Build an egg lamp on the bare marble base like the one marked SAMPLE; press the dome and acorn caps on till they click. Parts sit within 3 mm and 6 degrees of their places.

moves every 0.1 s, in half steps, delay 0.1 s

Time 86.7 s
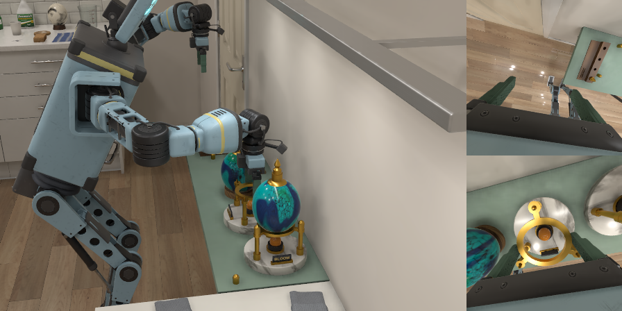C524 R511695630500600500519500402101e445640592 L463654819500600500518500402110e403620862

hold
hold
R500500500500500500500
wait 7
R500500500500500500510
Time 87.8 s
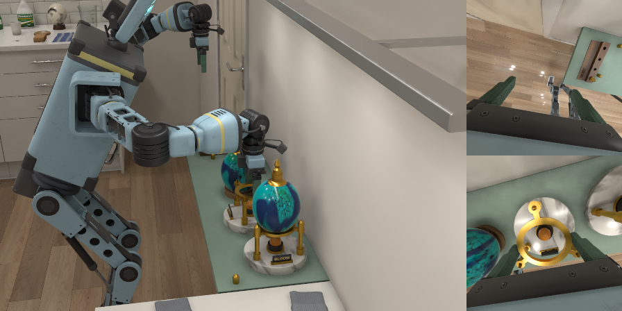C524 R511695630500600500519500402101e444640592 L463654819500600500518500402110e403620862

hold
hold
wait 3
R500490500
R496476504
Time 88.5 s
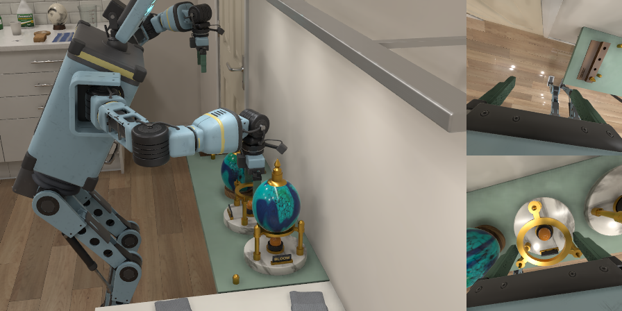C524 R511694630499600500519500402110e444640592 L464654819500600500518500402110e403620862

R480450520500504500500
R462432540500510500488
R446434559498520500500
R437450570500526500483
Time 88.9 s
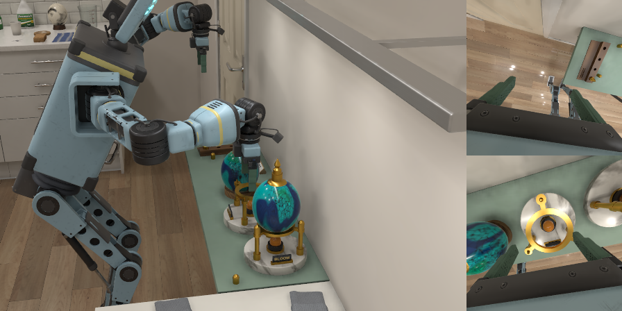C524 R505683636500600500514500401098e444637591 L464653819500600500518500402110e403620862

R434464580500530500500
R433474586500534502489
R439484592500536502500e530490519
R446494597502538500488e541486532
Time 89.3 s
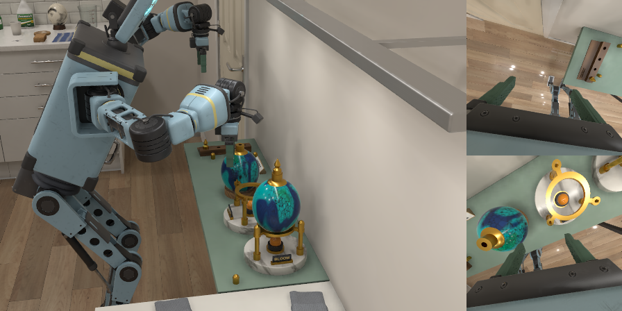C524 R491676654500600500491500400075e447635594 L463654819500600500518500402110e403620862

R456506602502540500500
R468516603502540500489
R478528602500538502500
R484532601500538500489
